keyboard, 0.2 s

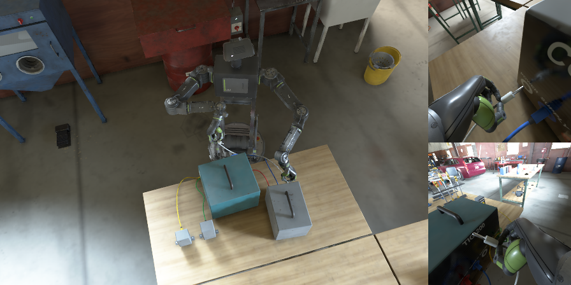R -81 1784 1045, 32 77 -55, -86 0 -50, 0, tips 16 35 106, 19 53 109, 7 45 63, -10 43 56, -22 42 51. L 342 1997 867, -28 90 -33, -95 -30 -2, 0, tips 18 -37 107, 19 -55 109, 7 -45 63, -10 -43 56, -22 -42 50. Base. Camera 2040, -5 86 51, 100 6 0

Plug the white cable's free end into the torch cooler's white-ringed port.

L> a1 s3
